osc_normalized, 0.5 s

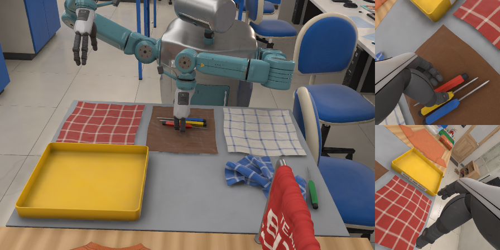R 442 -371 232, 0 0 -100, 100 0 0, 96, tips 15 -12 123, 21 106 124, 4 106 125. L 469 -62 28, -42 -5 -91, -90 -11 43, 27, tips 15 -26 124, 21 -68 125, 4 -68 125. Base. Camera 1446 62 685, -82 -8 -56, -13 99 5

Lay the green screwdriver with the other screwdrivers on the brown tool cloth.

[0.000, 0.000, 0.000, 0.000, 0.000, 0.000, -1.00, 0.000, 0.000, 0.000, 0.000, 0.000, 0.000, 0.000, 0.000, 0.000, 0.090, 0.052, 0.156, -0.040, -0.062, -0.100, 0.43, 0.000, 0.000, 0.000, 0.000, 0.000, 0.000, 0.000, 0.000, 0.000, 0.000, 0.000, 0.000]
